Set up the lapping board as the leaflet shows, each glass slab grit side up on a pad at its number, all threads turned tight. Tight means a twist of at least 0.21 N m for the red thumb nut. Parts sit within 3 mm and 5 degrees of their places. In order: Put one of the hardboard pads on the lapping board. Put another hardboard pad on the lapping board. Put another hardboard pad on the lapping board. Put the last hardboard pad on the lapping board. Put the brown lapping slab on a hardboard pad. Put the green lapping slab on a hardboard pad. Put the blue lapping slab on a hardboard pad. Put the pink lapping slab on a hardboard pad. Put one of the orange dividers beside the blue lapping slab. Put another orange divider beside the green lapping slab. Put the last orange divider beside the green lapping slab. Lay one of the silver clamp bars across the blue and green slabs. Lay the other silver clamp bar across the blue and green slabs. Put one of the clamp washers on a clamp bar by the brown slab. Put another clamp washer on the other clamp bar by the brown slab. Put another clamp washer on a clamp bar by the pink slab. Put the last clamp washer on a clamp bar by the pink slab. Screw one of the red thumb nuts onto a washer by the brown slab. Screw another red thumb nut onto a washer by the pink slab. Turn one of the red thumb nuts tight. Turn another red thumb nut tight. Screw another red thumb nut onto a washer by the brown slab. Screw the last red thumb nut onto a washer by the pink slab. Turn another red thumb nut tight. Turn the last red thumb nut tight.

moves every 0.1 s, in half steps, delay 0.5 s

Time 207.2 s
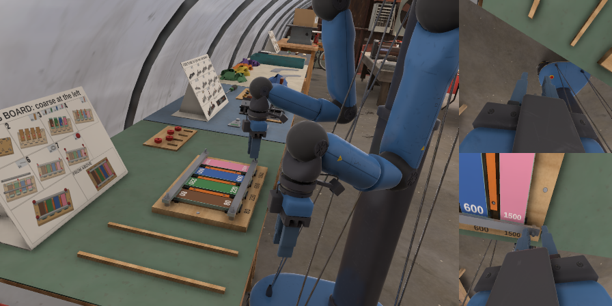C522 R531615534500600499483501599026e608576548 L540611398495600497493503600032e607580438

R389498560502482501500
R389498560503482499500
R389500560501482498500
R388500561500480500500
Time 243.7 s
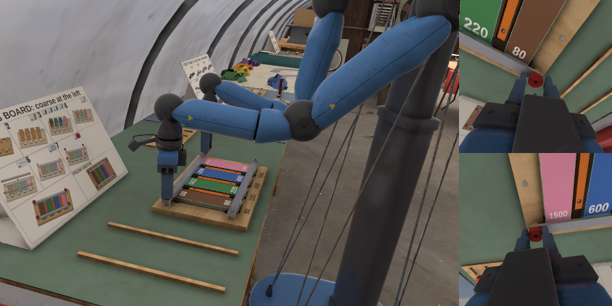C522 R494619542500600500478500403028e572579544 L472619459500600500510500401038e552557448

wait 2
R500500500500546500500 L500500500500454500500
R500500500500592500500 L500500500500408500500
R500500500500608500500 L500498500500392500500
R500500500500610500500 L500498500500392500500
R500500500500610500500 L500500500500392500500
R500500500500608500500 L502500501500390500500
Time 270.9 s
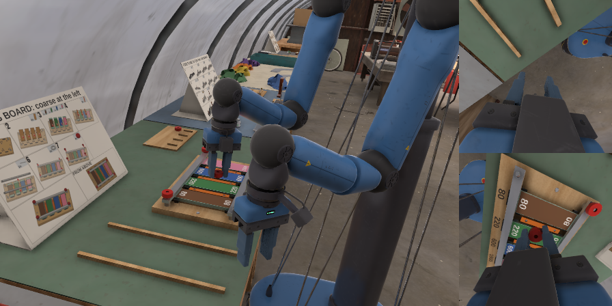C522 R508609466497600499408497461028e561575521 L525611389499600499588502548043e591577428

R504518497
R500516500
R500514500
hold
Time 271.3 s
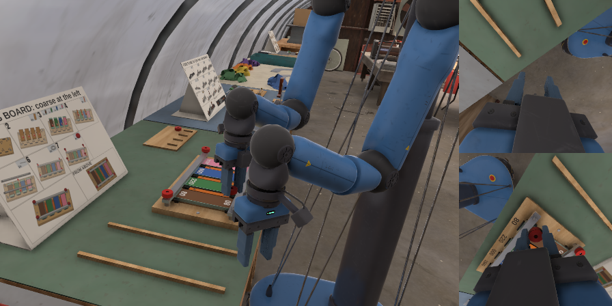C522 R515611449500600500419499441028e560572513 L525611389499600499588502548043e591577428

hold
hold
hold
hold
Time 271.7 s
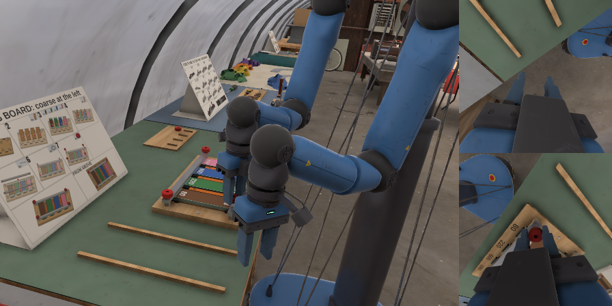C522 R516615448500600500420500440028e560572513 L525611389499600499588502548043e591577428

R500502500
R501506498501500498500
R503508499
R500508500
R500508500
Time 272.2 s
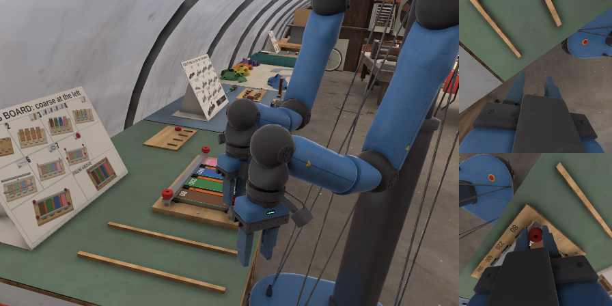C522 R516615448500600500420499440028e560572513 L525611389499600499588502548043e591577428

R500508500
R500508500
R500506500
hold
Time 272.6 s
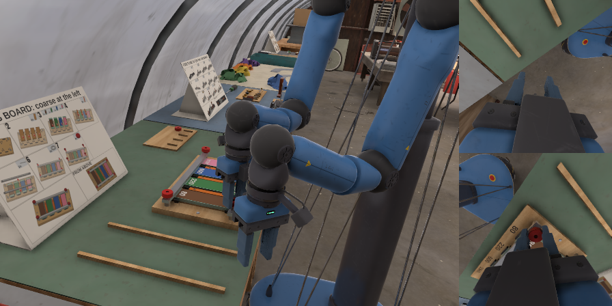C522 R516617448500600500420500440028e560572513 L525611389499600499588502548043e591577428

hold
hold
R499500502500546500500
R500500500500592500500
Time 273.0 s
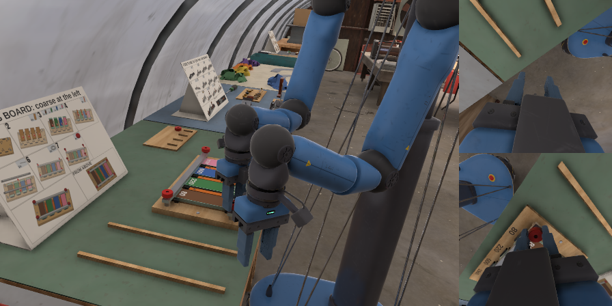C522 R516619448500600500420500440028e560572513 L525611389499600499588502548043e591577428

R500500500500606500500
R500500500500608500500
R502500501500608500500
R502500501500610500500
R502500501500610500500
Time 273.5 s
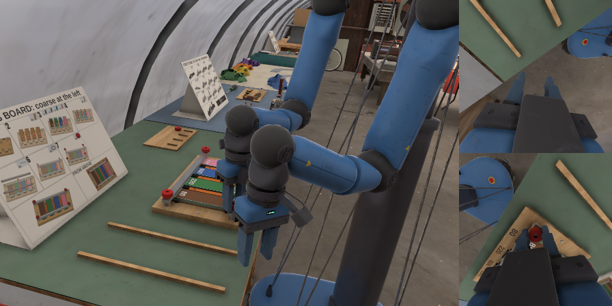C522 R516619448500600500408500460028e560572513 L525611389498600499588502548043e591577428

R502500501500610500500
R502500501500608500500
R502500501500608500500
R502500501500608500500
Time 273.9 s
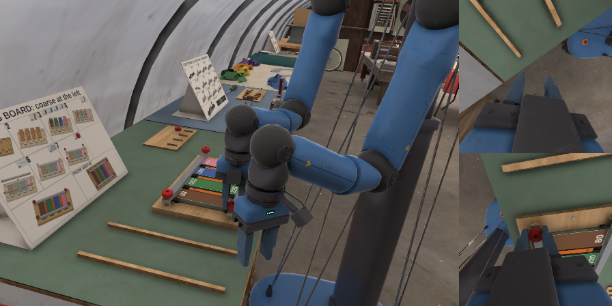C522 R516619448500600500408500540028e560572513 L525611389499600499588502548043e591577428

R503498499500610500500
R503498499500610500500
R503498499500608500500
R503498499501608498500
